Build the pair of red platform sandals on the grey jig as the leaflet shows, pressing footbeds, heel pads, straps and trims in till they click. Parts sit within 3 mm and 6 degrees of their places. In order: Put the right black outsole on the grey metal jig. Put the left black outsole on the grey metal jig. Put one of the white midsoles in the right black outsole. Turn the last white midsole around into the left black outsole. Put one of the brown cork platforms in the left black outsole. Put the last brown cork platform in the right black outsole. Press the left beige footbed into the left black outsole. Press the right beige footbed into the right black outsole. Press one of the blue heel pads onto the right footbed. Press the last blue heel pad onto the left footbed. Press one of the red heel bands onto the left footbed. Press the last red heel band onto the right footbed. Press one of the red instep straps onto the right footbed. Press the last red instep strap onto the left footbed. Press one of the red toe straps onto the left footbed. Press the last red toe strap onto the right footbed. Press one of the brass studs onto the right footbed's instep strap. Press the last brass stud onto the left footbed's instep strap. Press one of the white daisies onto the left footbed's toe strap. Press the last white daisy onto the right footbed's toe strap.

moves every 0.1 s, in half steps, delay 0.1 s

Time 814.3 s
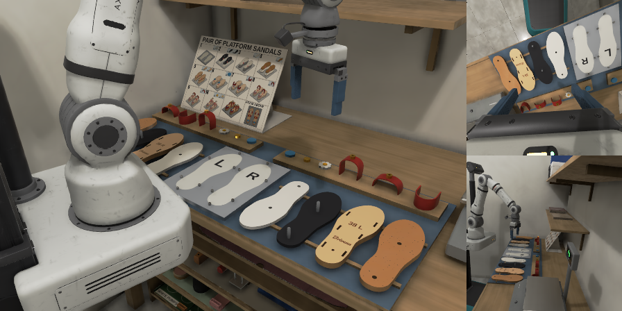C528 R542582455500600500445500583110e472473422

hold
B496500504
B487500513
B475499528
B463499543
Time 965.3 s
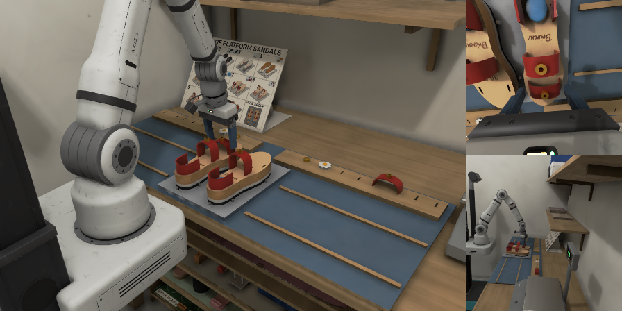C528 R490634520508599510425500567079e459501468

R534456487
R560476479
R581496470498500502500
R592508465
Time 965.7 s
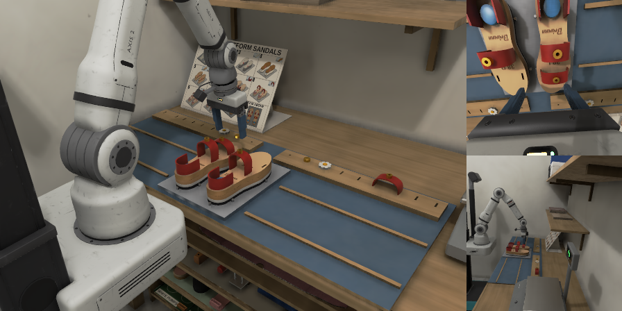C528 R499626517508599510425500566079e459498461

R598510464496500501500
R599510462496500501500
R599512462
R599512462498500502500
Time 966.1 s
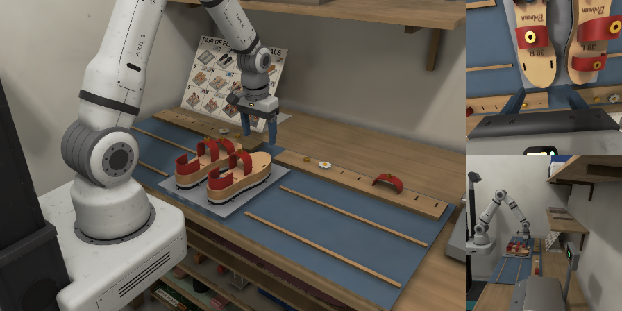C528 R519628509506600507425500566079e469501460

R599510462
R599510462498500502500
R596512464496500501500
R596512464
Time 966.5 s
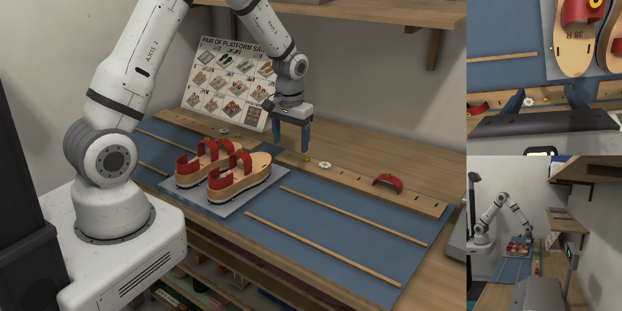C528 R540631501504600506425499566079e482506459

R599510462498500500500
R599510462498500502500
R599510462
R598512464496500499500
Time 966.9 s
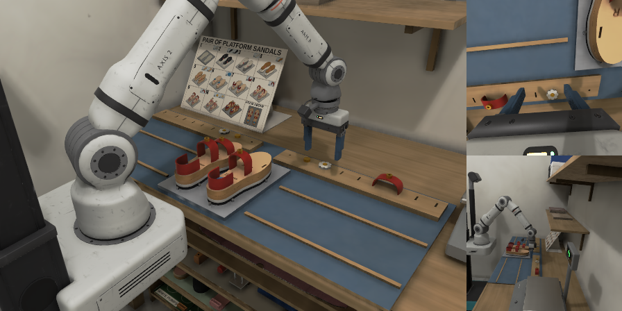C528 R560633493502600504425499566079e494514457

R599510462496500499500
R599510462498500502500
R597510462498500502500
R592512465
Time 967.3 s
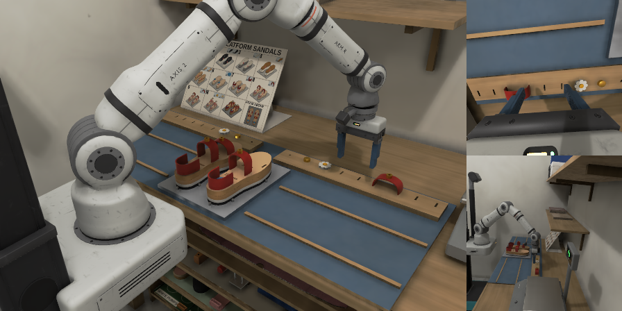C528 R581635484501600502425500566079e506524455

R586510468498500500500
R569508474498500500500
R545504483
R519502493
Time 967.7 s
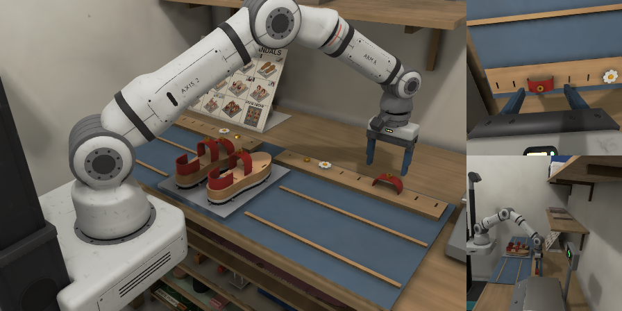C528 R597637478500600500425500566079e517536452

R506500499
R500500500
hold
hold
R500506500
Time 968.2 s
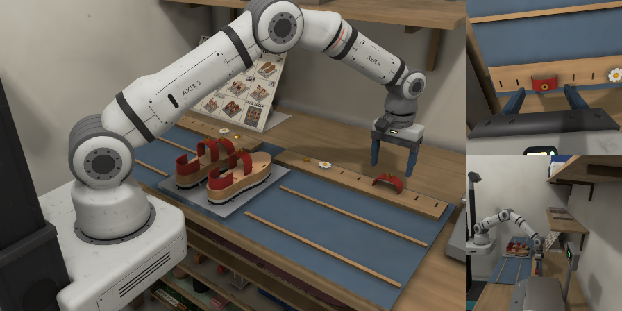C528 R598637478501600500425500566079e518539452

R500514500
R500524500
R500532500
R500538500
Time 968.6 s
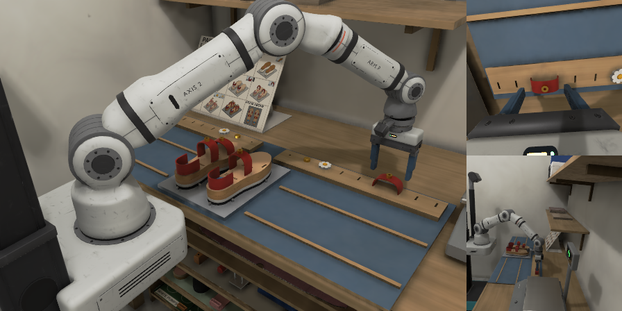C528 R599641478501600500425500566079e519540452

R500538500
R498534500
R500528500
R500520500
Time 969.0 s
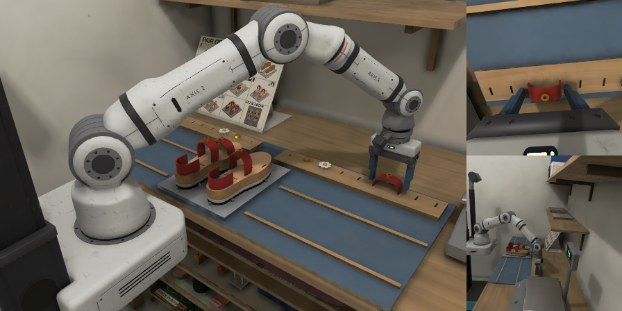C528 R599649478501600500425500566079e521544453

R500512500
hold
hold
R500500500500500502460
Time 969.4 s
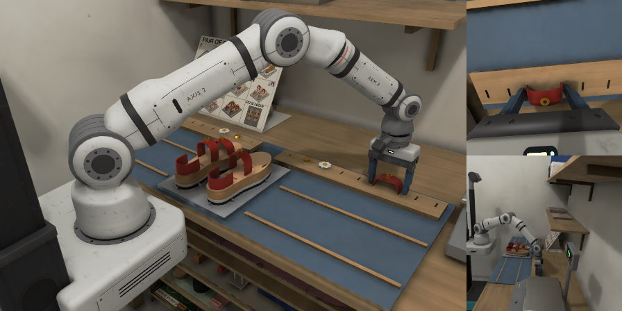C528 R599651478501600500425500566079e522545453

R500500500500500502460
R500500500500500500460
R500498500500500498460
R500498500500500500460
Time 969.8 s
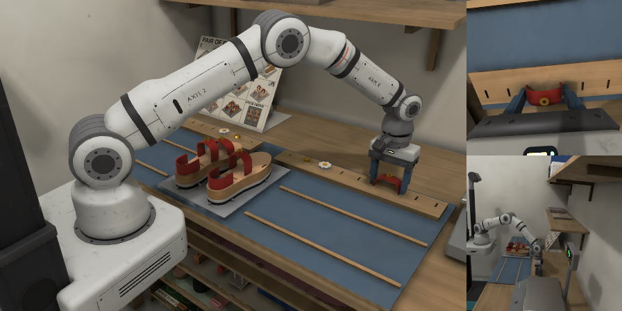C528 R599651478500600500425500566070e522546453

R500498500500500500490
R500500500500500500490
R500500500500500500490
hold
hold
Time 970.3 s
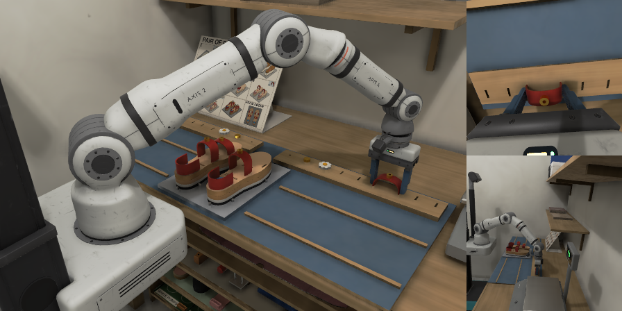C528 R599651478500600500425500566070e522546453

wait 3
R500492498
R500482498
R498468500
R494460501
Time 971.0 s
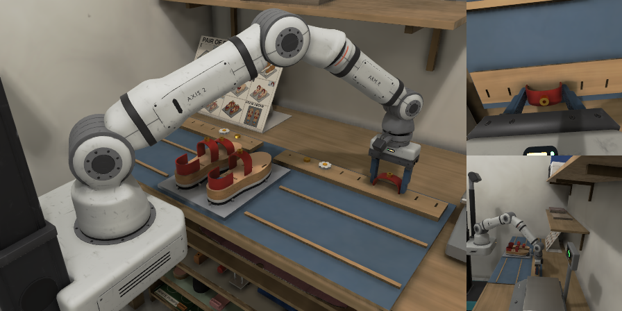C528 R599650478500600501425500566070e521545453

R477462507
R454466511
R427474517
R408482522
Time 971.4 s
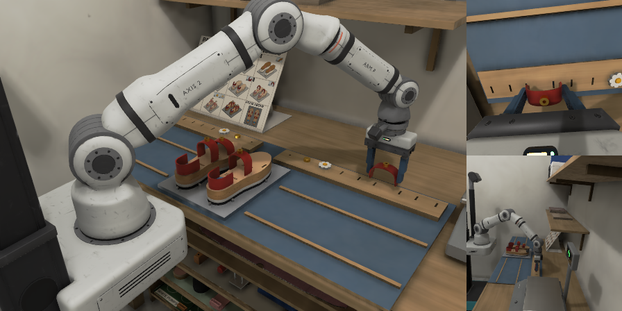C528 R594642479500600500425500566070e517537453

R397488527
R393488526
R393486526
R393486526
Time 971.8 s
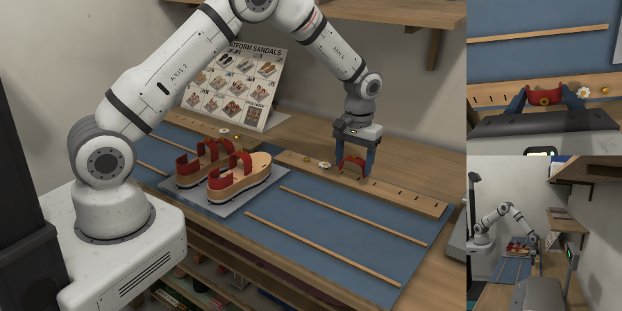C528 R573639484501600500425500566070e505523455

R395488527
R393488526
R393488526
R393488526
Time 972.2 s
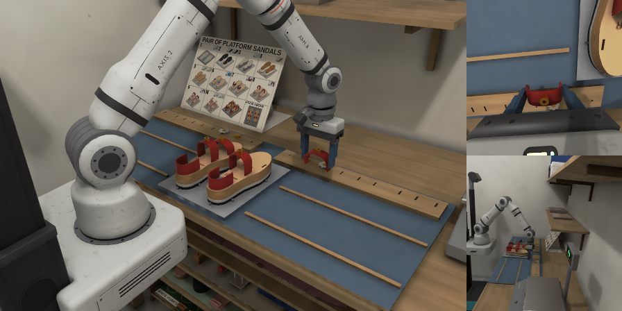C528 R551636490501600500425500566070e493513457

R395490527
R395494527500502502500
R399502525
R406506522
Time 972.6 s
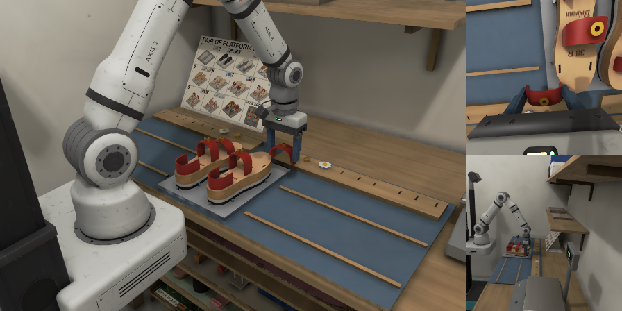C528 R529635496501600500425500567070e480506459

R429508518
R454506513
R479504507
hold
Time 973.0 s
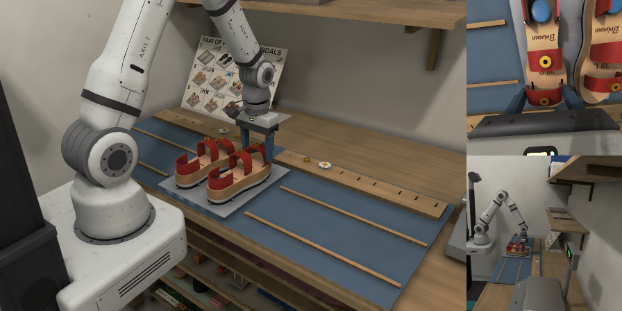C528 R513636500500600500426500567070e473503461

hold
hold
R500502500
R498504500
R498508500
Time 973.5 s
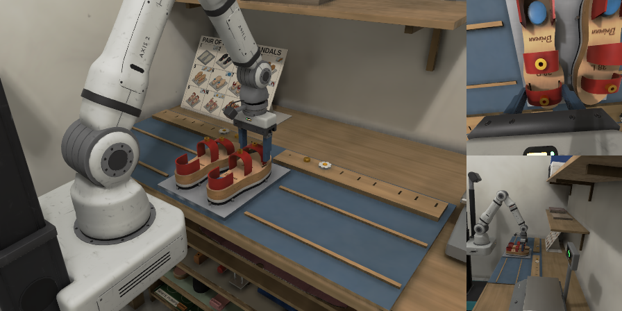C528 R513636501500600500426500567070e473503461

R498510500
R500510500
R500510500
R500510500
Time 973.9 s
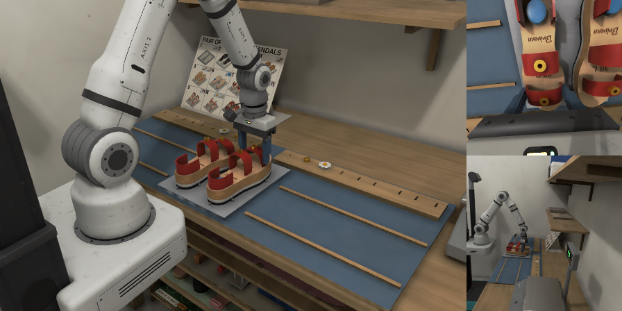C528 R512638501500600500426500567070e474504462

R500512500
R500512500
R500510500
R500508498
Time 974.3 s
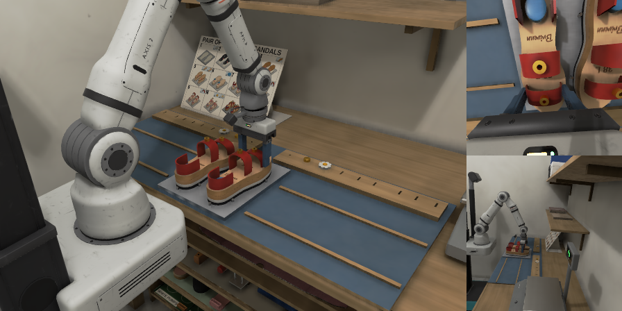C528 R512641501500600500426500567070e475505464

R500508498
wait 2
R500504498
R500502498500500500514
R500500498500500500510
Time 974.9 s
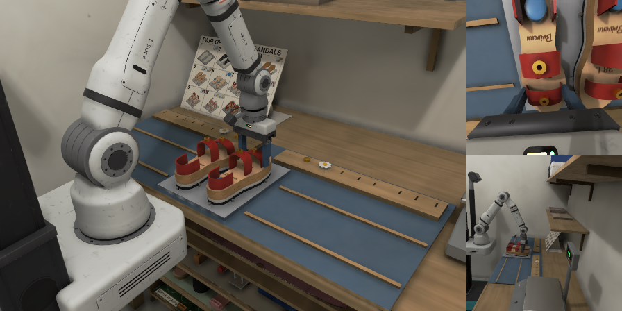C528 R512641501500600501426500567070e475505464

hold
hold
R500498500
R500490500
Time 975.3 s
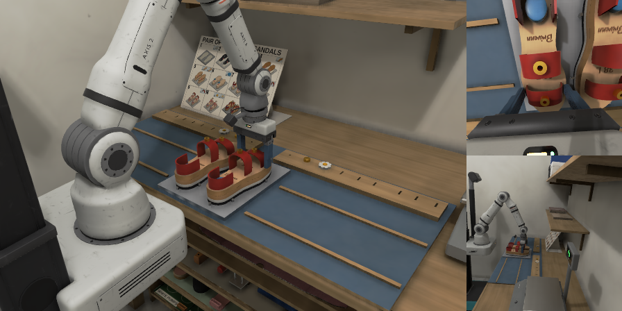C528 R512641500500600500426500567080e475505464

R500476500
R500458500
R504446503
R515446506
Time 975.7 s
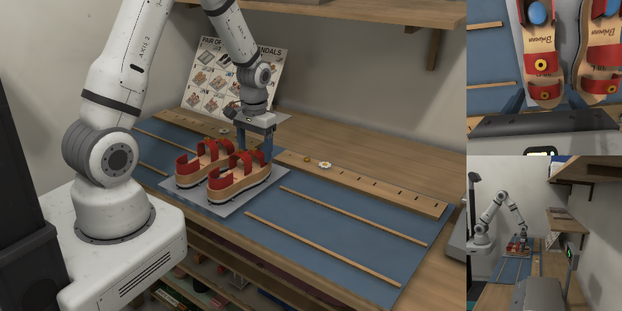C528 R512635501500600501426500567080e473503461

R530458513
R553488524500498500500
R570516533500498500460
R577536536500500500460
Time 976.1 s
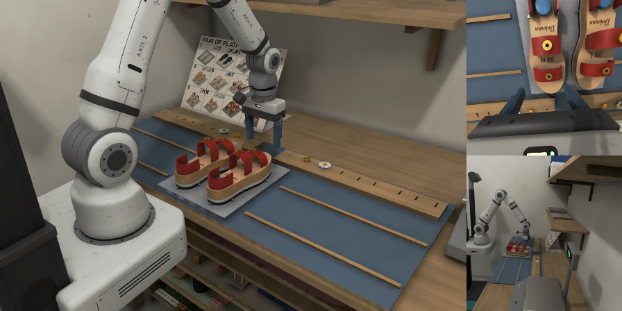C528 R520629504500600501425500566080e472502459

R579542536500500500460
R581544537500500498460
R581546537500500498467
R579544536
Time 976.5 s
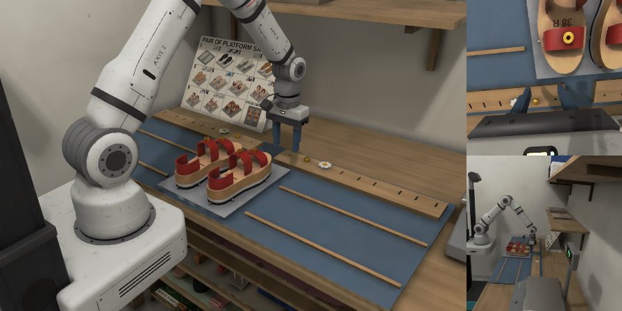C528 R537637512500600500425500566049e485513467

R574540533
R555532524
R536520516
R517508507
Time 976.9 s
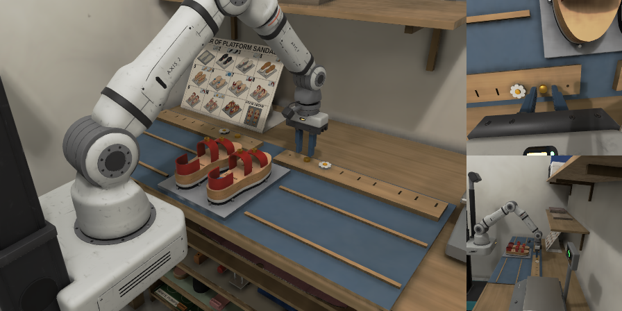C528 R551645518500600500425500566030e495525473

hold
hold
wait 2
R500502500
R500508500
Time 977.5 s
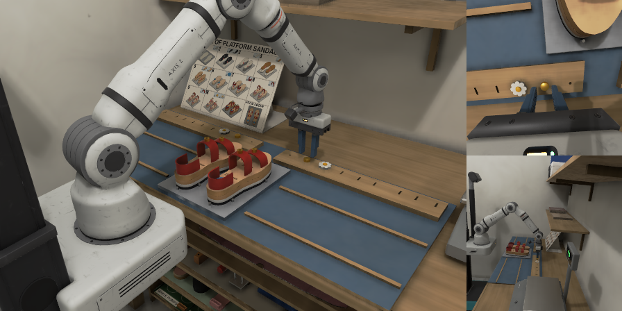C528 R552646518501600501425500566030e497527474

R500514500
R500516500
R500516500
R500516500
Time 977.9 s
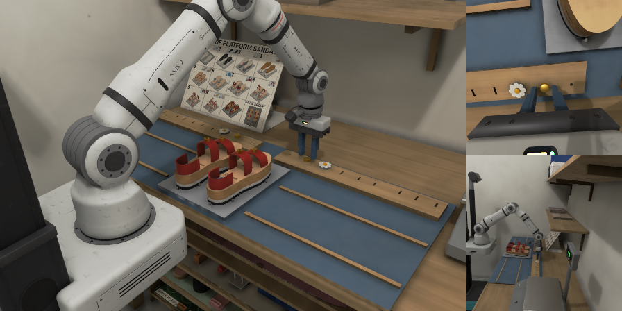C528 R553648518500600500425500566030e498528475

R500512500
R500506500
R500502500
R500500500500498500470
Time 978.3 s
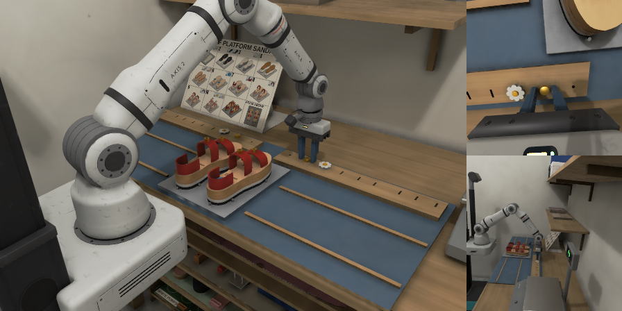C528 R553651518501600501425500566030e498530475

hold
R500500500500500500500
hold
hold
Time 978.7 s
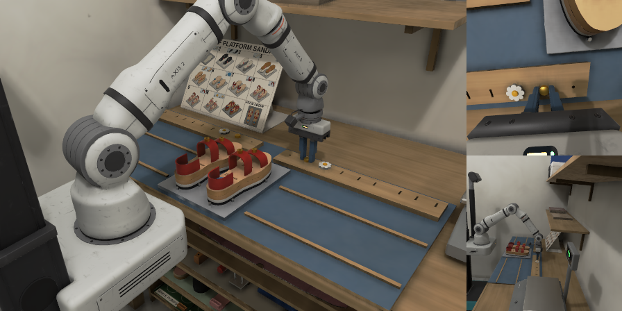C528 R553651518500600501425500566018e498530475

hold
R500494500
R498486500
R496472497
R491462495
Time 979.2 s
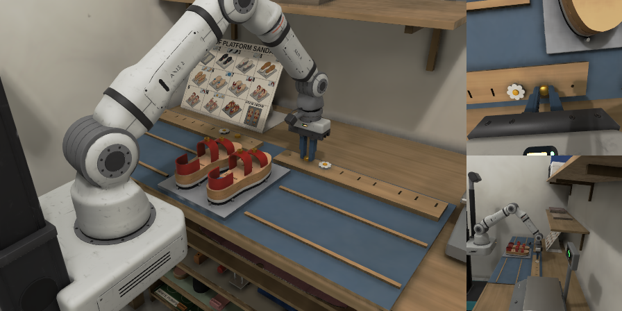C528 R552649518500600500425500566017e498529475

R476458484
R458456473
R439456462
R428456457
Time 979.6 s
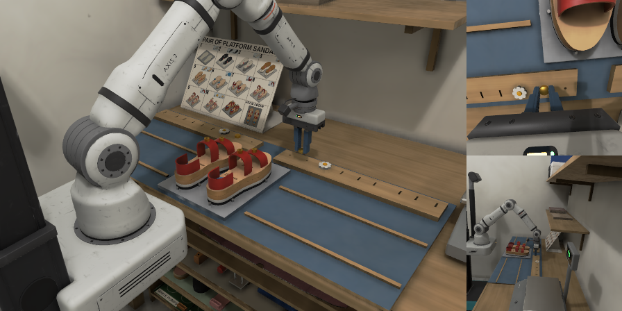C528 R546640514501600501425500566017e493521471

R422458454
R420456454
R420458454
R420458454
